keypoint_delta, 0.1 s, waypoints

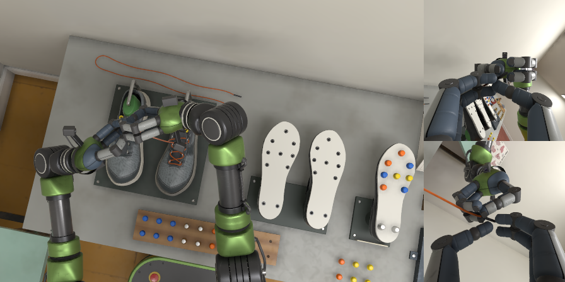R -211 1017 171, -98 10 -15, 1 -79 -61, 3, tips 0 -11 129, 12 10 131, -12 9 131. L -195 1043 167, 85 -20 48, 18 -75 -63, 0, tips 0 5 129, 12 -5 131, -12 -3 130. Base. Camera 1452, -1 99 13, 100 1 0

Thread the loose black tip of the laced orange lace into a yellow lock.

R500502499500502505500495500t500497501i500501500m500500500 L501499500501497497499504502t500499499i500503498m500502499 B499500500
